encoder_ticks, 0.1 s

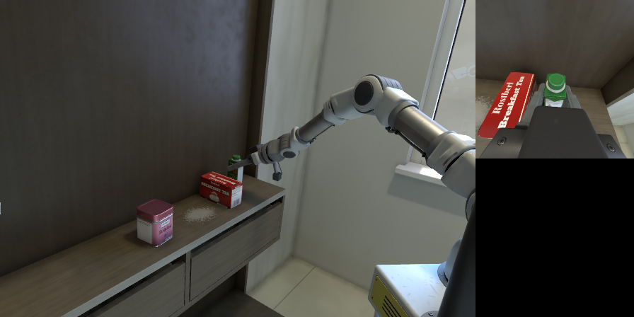R joints -14 65 10 69 -74 -18 50, 743 347 99, 60 60 -53, 71 -71 0, 37. Torso joints 233. Camera -419 518 543, 93 -14 -33, -13 -99 7
1891,2783,2160,2828,1207,1842,2622,37,233

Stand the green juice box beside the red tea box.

1891,2782,2159,2829,1208,1842,2621,32,233
